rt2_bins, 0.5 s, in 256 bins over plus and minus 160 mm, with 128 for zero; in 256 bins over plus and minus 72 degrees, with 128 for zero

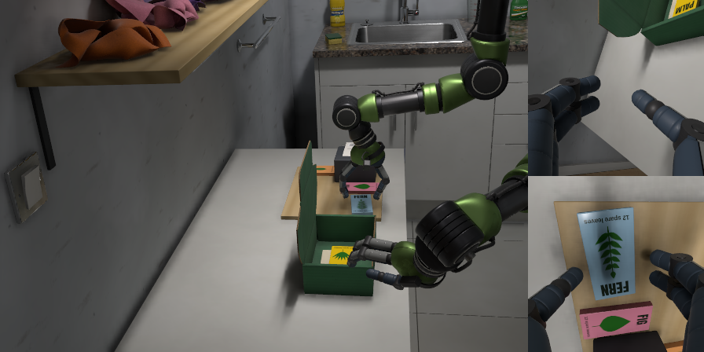R 387 -298 55, 16 -4 -99, 97 -16 16, 66, tips 0 -42 145, 12 41 147, -12 41 147. L 508 294 201, 59 -71 -39, -60 -6 -80, 31, tips 0 25 145, 12 -24 147, -12 -24 147. Base. Camera 719 1266 822, -4 -91 -40, -99 8 -8

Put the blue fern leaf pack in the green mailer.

0 128 127 113 131 138 128 168 128 133 128 128 122 128 128 122 128 128 128 128 128 128 128 191 128 128 128 128 128 128 128 128 128 128 128 128
